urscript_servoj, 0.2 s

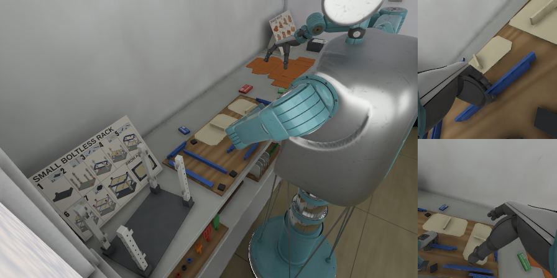R joints 57 91 -54 133 69 -50 67, 412 -301 354, 8 39 -92, 99 -15 2, 96, tips 15 -12 123, 21 106 124, 4 106 125. L joints 47 -8 -90 62 7 -74 94, 436 -81 26, 0 0 -100, -99 -13 0, 10, tips 15 -33 125, 21 -59 125, 4 -59 126. Torso joints 406. Base. Camera -129 685 835, 55 -52 -65, -72 -69 -6
servoj([0.9901, 1.5858, -0.9380, 2.3257, 1.1976, -0.8737, 1.1702]) # right
rq_move(0) # right
set_thumb([0.015, -0.012, 0.123]) # right
set_index([0.021, 0.106, 0.124]) # right
set_middle([0.004, 0.106, 0.125]) # right
servoj([0.8240, -0.1329, -1.5781, 1.0800, 0.1286, -1.2901, 1.6358]) # left
rq_move(227) # left
set_thumb([0.015, -0.033, 0.125]) # left
set_index([0.021, -0.059, 0.125]) # left
set_middle([0.004, -0.059, 0.126]) # left
set_torso([0.406])
set_base([0.000, 0.000, 0.0000])

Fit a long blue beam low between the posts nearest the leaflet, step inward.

servoj([0.8400, -0.1124, -1.5612, 1.1512, 0.1397, -1.3428, 1.6220]) # left
rq_move(255) # left
set_thumb([0.015, -0.045, 0.122]) # left
set_index([0.020, -0.053, 0.124]) # left
set_middle([0.004, -0.054, 0.123]) # left
set_base([0.000, 0.000, -0.0001])
